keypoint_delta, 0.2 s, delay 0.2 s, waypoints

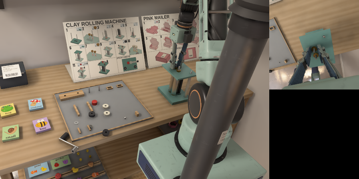R 243 525 984, 0 100 0, 90 0 44, 26. Base. Camera 698, 5 57 82, 100 -9 0

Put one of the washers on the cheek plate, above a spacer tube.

R490460490 B500500500
